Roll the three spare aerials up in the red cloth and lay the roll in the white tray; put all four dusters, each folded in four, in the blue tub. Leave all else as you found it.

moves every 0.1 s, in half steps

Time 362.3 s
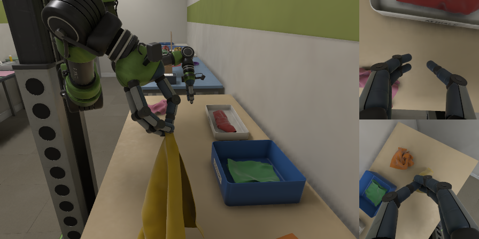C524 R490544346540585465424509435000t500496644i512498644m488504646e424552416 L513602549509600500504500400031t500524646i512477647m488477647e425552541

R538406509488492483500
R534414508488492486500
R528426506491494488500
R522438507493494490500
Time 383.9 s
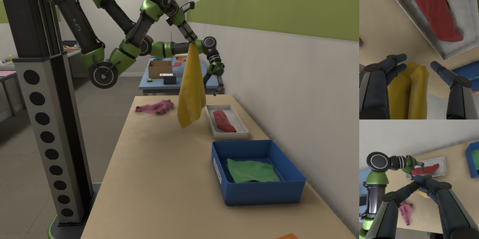C524 R511520513560577524505527404000t500496643i512498644m488505646e424548469 L535586533477595478571500429043t500529644i512470646m488469646e449532567

L493510472499518502500t500505501i500497501m500498501
L494512468499518502500
L494512468499518502500
L492514467498518503500
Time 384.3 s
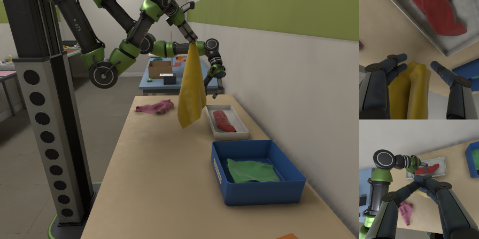C524 R511520513560576524505527404000t500496643i512498644m488505646e424548469 L535589528474594480563501422049t500533645i512467647m488468647e452530565

L482512467499518502500
L472510467499516502500
L463508470500514500500
L462506474498510499500
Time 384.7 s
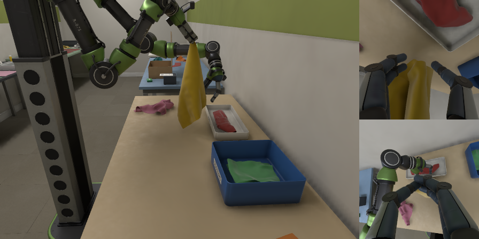C524 R511520513560577524505527404000t500496643i512498644m488505646e424548469 L531591523471594482555501417050t500534645i512467647m488468647e452529562

L464506478498508499500
L469504482498506499500
L475504486499506502500
L483502490
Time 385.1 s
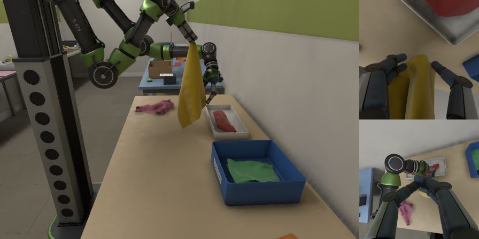C524 R511520513560577524505527404000t500496643i512498644m488505646e424548469 L526592520471594482552500414050t500534645i512467647m488468647e449532561

L489500494500502500500
hold
hold
hold
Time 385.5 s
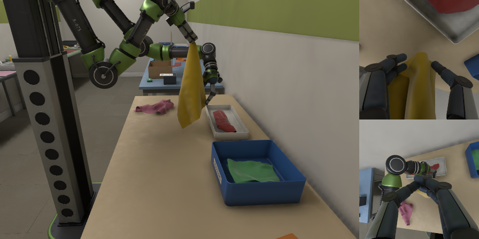C524 R511520513560576524505527404000t500496643i512498644m488505646e424548469 L525592519471594483551500414050t500534645i512467647m488468647e448533561

hold
Lt500495500i500505500m500505500
hold
Li500505500m500505500
Lt500495500i500505500m500505500
